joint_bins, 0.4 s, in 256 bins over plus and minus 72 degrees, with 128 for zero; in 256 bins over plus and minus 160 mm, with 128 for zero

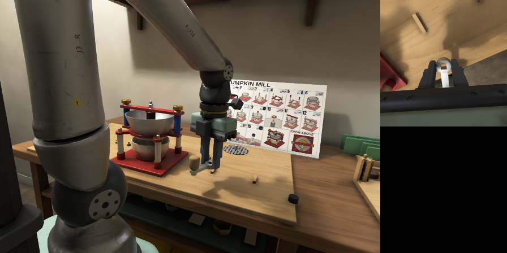R joints 23 -10 -4 135 -1 54 -3, 296 -132 887, 0 -1 -100, -39 -92 1, 27. Torso joints 357. Base. Camera -199 -274 1117, 89 37 -26, 39 -92 5

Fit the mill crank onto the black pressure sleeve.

122 117 134 113 130 154 129 0 128 128 128 128
